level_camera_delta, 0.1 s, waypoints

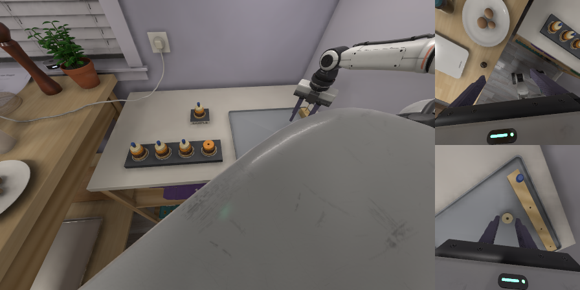R 359 470 490, 0 100 0, 82 0 -58, 45. L -419 200 30, 0 100 0, 74 0 67, 128. Base. Head -42 53. Camera 517, 0 80 60, 100 0 0

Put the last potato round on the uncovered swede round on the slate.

R500523500500499500500 B500500500 E501500
